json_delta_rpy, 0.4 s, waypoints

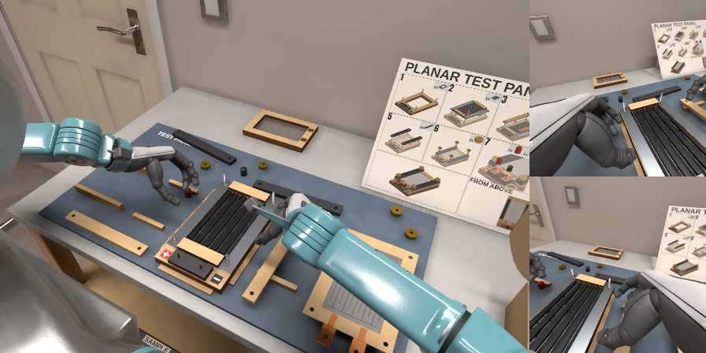R 479 -109 72, 1 57 -82, 100 -7 -3, 36, tips 15 8 124, 21 85 125, 6 34 78. L 478 96 73, 1 -57 -82, -100 -6 3, 40, tips 15 -15 124, 21 -79 125, 4 -61 120. Base. Camera 64 -313 614, 66 35 -67, 47 -88 0

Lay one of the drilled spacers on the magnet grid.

{"right": {"position": {"x": 28.2, "y": -45.2, "z": 29.7}, "rotation": {"roll": -13.9, "pitch": -1.6, "yaw": 9.4}, "thumb": {"thumb_x": -0.5, "thumb_y": -0.1, "thumb_z": 0.1}, "index": {"index_x": 0.1, "index_y": 0.1, "index_z": 0.0}, "middle": {"middle_x": 0.0, "middle_y": 0.0, "middle_z": -0.1}}, "left": {"position": {"x": -6.3, "y": -51.8, "z": 21.8}, "rotation": {"roll": 7.0, "pitch": -5.1, "yaw": -20.8}, "grip": 0.36, "thumb": {"thumb_x": 0.5, "thumb_y": -10.7, "thumb_z": -1.0}, "index": {"index_x": 0.0, "index_y": 9.1, "index_z": -0.3}, "middle": {"middle_x": -0.4, "middle_y": -10.4, "middle_z": 4.3}}, "base": {"forward": 0.5, "left": -0.6, "turn_left": 0.0}}
